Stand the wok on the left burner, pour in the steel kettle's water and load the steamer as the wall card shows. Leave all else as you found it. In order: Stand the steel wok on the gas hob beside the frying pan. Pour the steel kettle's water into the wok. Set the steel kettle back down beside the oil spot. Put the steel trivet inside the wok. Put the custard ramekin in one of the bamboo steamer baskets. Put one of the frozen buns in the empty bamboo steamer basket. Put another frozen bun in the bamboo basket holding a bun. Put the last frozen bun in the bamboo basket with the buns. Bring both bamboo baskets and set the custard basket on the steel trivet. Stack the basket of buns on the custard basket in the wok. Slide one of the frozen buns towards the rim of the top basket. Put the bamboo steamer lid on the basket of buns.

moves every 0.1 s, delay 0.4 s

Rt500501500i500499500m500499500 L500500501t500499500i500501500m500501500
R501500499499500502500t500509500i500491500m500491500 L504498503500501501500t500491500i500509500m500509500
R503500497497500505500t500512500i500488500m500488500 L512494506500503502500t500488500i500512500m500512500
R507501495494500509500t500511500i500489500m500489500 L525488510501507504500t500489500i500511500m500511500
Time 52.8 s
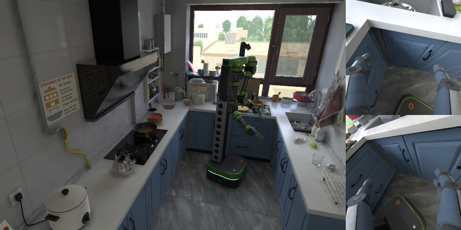C523 R750811850575553540527531409126t500425646i512574647m488574647e670738867 L795800953575565485483498402126t500575645i512426647m488426647e708726919

R511501492491500513500t500510499i500490499m500490499 L538482512501510505500t500489500i500511500m500511500
R515500488489502517500t500511500i500489500m500489500 L549476510502512506500t500489500i500511500m500511500
R518498485487503518500t500511500i500489500m500489500 L554471504502512506500t500489500i500511500m500511500
R520494483486506518500t500512500i500488500m500488500 L556467496502512506500t500489500i500511500m500511500
R522490482485508517500t500511500i500489500m500489500 L554464488502512506500t500489500i500511500m500511500
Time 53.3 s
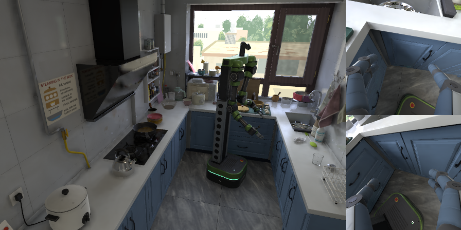C523 R752812848570561537525528407103t500439646i512559647m488559647e670738867 L802797955571568481476498403104t500561646i512440647m488440647e709730927

R525484482485510516500t500511500i500489500m500489500 L552463481502511505500t500489500i500511500m500511500
R527478482484512514500t500511500i500488500m500488500 L548462475503510505500t500489500i500511500m500511500
R530471484485514511500t500512500i500488500m500488500 L544461470503509504500t500489500i500512500m500512500
R531465487485516508500t500512500i500488500m500488500 L540460466502509503500t500488500i500512500m500512500
R533458491487519505500t500502500i500499500m500499500 L536460463502509503500t500495500i500504500m500504500
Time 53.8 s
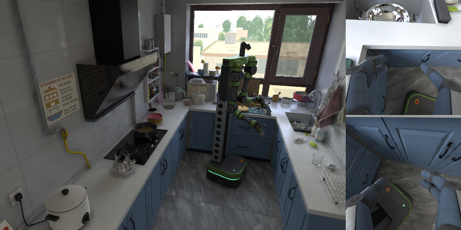C523 R760810840553583518511514402069t500456646i512542647m488542647e670738866 L824784953561575473460498408070t500544646i512457647m488457647e721736946

R534451495488520502500t500511497i500491498m500491498 L532459460502508502500t500489497i500508498m500508498
R534445500491522499500t500505500i500495500m500495500 L527459458502508502500t500495500i500505500m500505500
R533441505493522496500t500510498i500492499m500492499 L523461457501507502500t500490498i500508499m500508499
R531440510496522493500t500519494i500485496m500485496 L518466462501506502500t500481494i500515496m500515496
R528439515498521491500t500505499i500496499m500496499 L512474470t500496499i500503499m500503499
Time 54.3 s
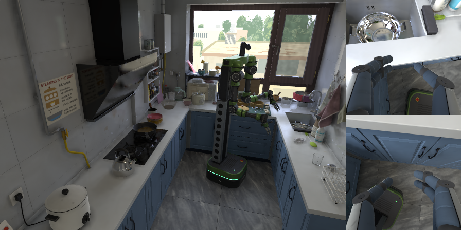C523 R773795834542590489487494401043t500470645i512530647m488530647e672738864 L841768938553579469449500414043t500530645i512470647m488470647e737738954

R525439518501519489500t500493502i500504501m500504501 L507482481500503500500t500507502i500496501m500496501
R522441521503518488500
R517449520504515489500
R513459517504511491500 L499498499
R507473511503507494500 L499499500500500500500
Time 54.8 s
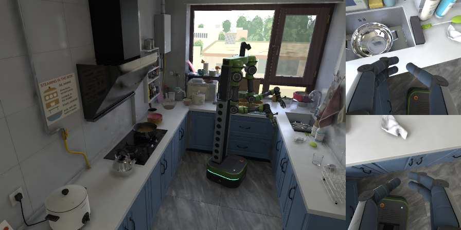C523 R787771837543585470457490410021t500481643i512520645m488520645e674738863 L849756924548581467443500418023t500519643i512479645m488479645e750737954

R503486506
hold
hold
hold
hold
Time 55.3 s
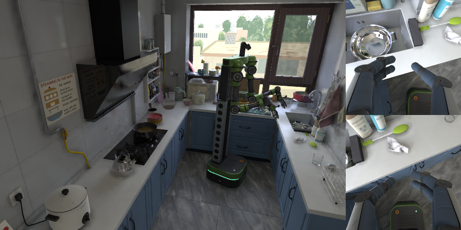C523 R792755843547581466442500418034t500474645i512525646m488525646e676738863 L849755923548581466442500418034t500526645i512475646m488475646e750737954

hold
L498499500
R498499500 L497498500
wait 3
R498500500
B503503503
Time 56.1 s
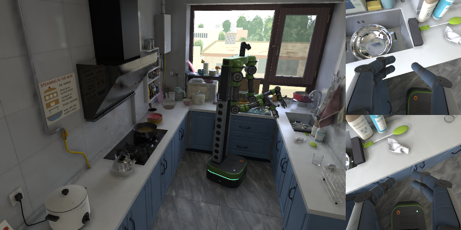C523 R792755843548581466442500418034t500474645i512525646m488525646e675738863 L849754923548581466442500418034t500526645i512475646m488475646e750737954

B511510509
B521519518
L504502501 B531529526
B538536532
B543541536
B545543538
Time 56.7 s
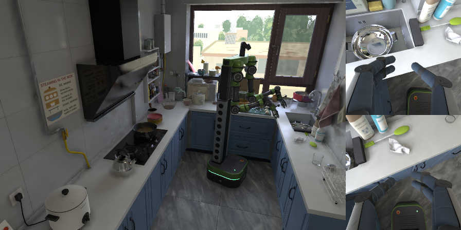C523 R796754845549581467444500417034t500474645i512525646m488525646e683738863 L851753926549581467444501417034t500526645i512475646m488475646e755737956

B544542537
B539538534
B533532529
R495498499500500499500 B525524522
R496498498 B516514514
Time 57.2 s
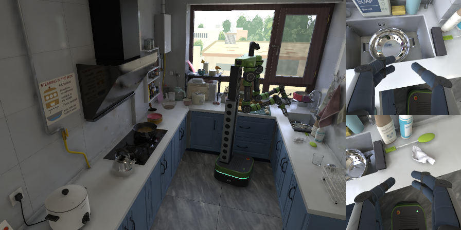C523 R836755865552581474455500411034t500474645i512525646m488525646e720738869 L880755952552581473455500411034t500526645i512475646m488475646e780737970

hold
hold
B500500500
B502502502
B503503503
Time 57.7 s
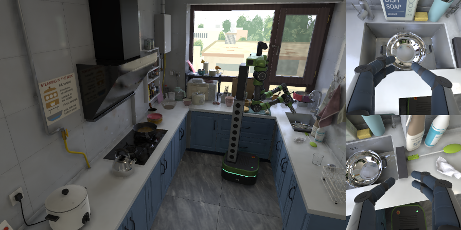C523 R859755881554581478462500407034t500474645i512525646m488525646e739738874 L896755972554581478462500407034t500526645i512475646m488475646e792737979

B504504503
B505505503
B506505504
B506505505
B506505505
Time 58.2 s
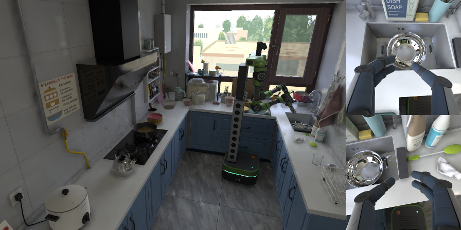C523 R859754881555581478463500407034t500474645i512525646m488525646e741738874 L895754972555581478463500407034t500526645i512475646m488475646e793737980

B506506505
B507506506
B507507506
B508507506
B508507507
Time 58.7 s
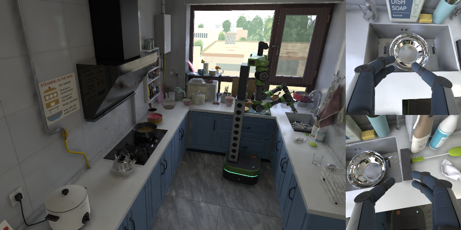C523 R864754885555581479464500407034t500474645i512525646m488525646e746738875 L899754976555581479464500407034t500526645i512475646m488475646e796737982

B508507507
B508507507
B508507506
B508507507
B508507507
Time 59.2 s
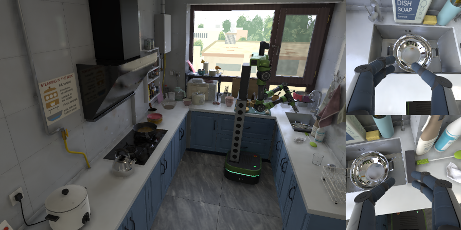C523 R871755890555581480467500406034t500474645i512525646m488525646e753738878 L903754982555581480467500406034t500526645i512475646m488475646e800737986

B507507506
B507507506
B507506506
B507506505
B506505505
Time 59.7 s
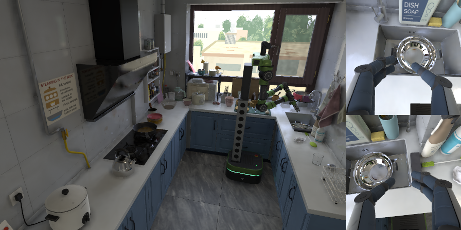C523 R877755895556581482469500405034t500474645i512525646m488525646e759738880 L907754988556581482469500405034t500526645i512475646m488475646e804737989

B505505504
B504504504
B504504503
B503503503
B503502502
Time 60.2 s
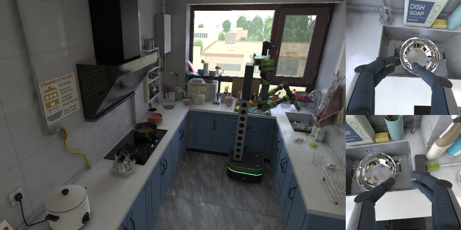C523 R882755900556581483471500404034t500474645i512525646m488525646e765738882 L910754993556581483471500404034t500526645i512475646m488475646e807737992

B502501502
hold
hold
B500501500
B501501500
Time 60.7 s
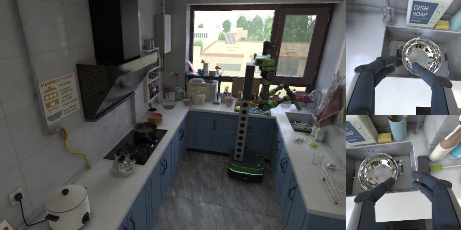C523 R884755902556581483472500404034t500474645i512525646m488525646e767738883 L912754996556581483472500404034t500526645i512475646m488475646e809737993

B501501501
B502502502
B502502502
B503502502
B503503502
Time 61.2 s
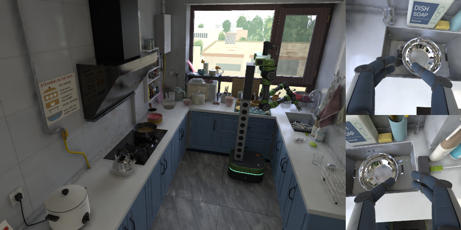C523 R885754902556581483472500404034t500474645i512525646m488525646e768738883 L912754996557581483472500404034t500526645i512475646m488475646e809737993

B503503503
B503503503
B504503503
B504504503
B504504503
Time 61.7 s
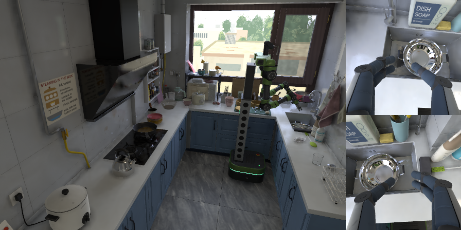C523 R887755904556581484473500404034t500474645i512525646m488525646e770738884 L913754998557581484473500404034t500526645i512475646m488475646e810737995

B504504503
B504503503
B498499498
B491496492
B489494492
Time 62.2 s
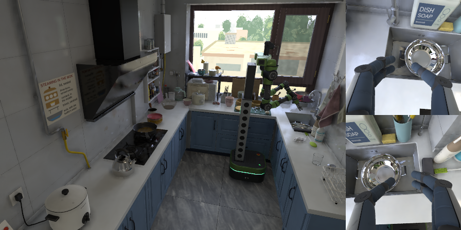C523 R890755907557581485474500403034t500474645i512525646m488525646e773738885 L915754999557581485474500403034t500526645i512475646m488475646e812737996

hold
hold
hold
hold
hold
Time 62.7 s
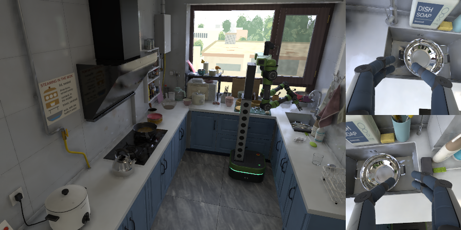C523 R886754905556581484473500404034t500474645i512525646m488525646e769738884 L913754998557581484473500404034t500526645i512475646m488475646e810737995

hold
hold
hold
hold
hold
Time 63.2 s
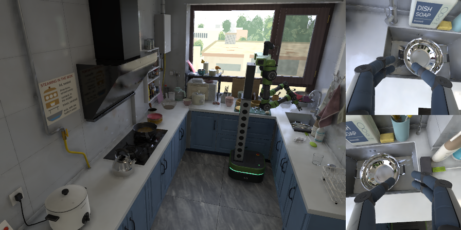C523 R887755904556581484473500404034t500474645i512525646m488525646e769738884 L914755998556581484473500404034t500526645i512475646m488475646e810737995

hold
hold
hold
hold
hold
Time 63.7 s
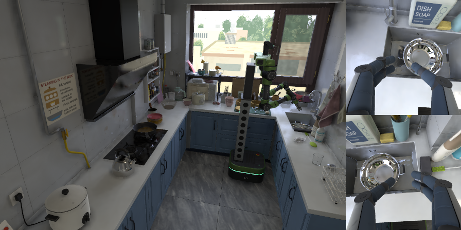C523 R886755904556581484473500404034t500474645i512525646m488525646e769738884 L913754998557581484473500404034t500526645i512475646m488475646e810737995

B499499499
B497498498
B496496497
B496497497
B500501500
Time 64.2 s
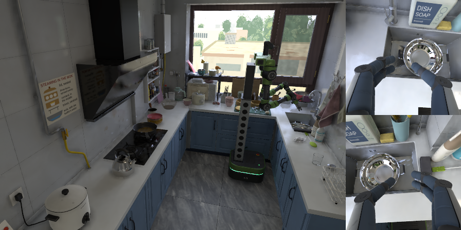C523 R886754904556581484473500404034t500474645i512525646m488525646e769738884 L913754998557581484473500404034t500526645i512475646m488475646e810737995

R499503499e501504500 L499503499e501504500
R501511501e501511500 L501512501e501511500
R502521501e500519500 L502521501e500519500
R499528500e499524500 L499527500e499524500
R497530499e498526500 L497529499e498526499
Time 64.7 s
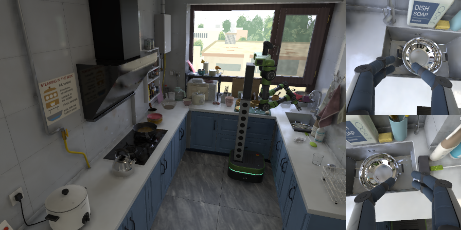C523 R884754903557581484472500404034t500474645i512525646m488525646e768738884 L911754997557581484472500404034t500526645i512475646m488475646e809737994

R497528499e499526500 L497528499e499527500
R498526499e500527500 L498526499e500527500
R499527500e501527500 L499527500e501527500
R500526500e501527500 L500526500e501527500
R500525500e501527500 L499525500e501527500
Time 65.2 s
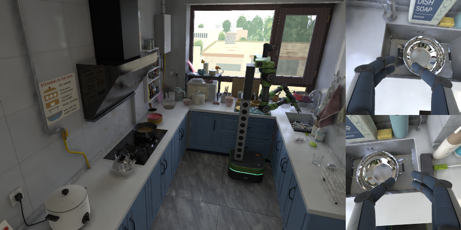C523 R885764903556581484472500404034t500474645i512525646m488525646e767747884 L912764997556581484472500404034t500526645i512475646m488475646e809746994

R499519499e503527500 L499519499e502527501
R498511499e503519500 L498511499e502519501
hold
R499501500
L499500500
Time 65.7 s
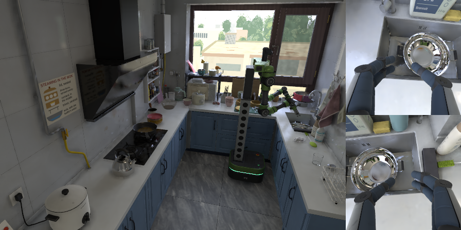C523 R885776904556581484472500404034t500474645i512525646m488525646e767758884 L912775997556581484472500404034t500526645i512475646m488475646e809757994

hold
hold
hold
R499502499 L499501499
R499508499e500508500 L499507499e500508500
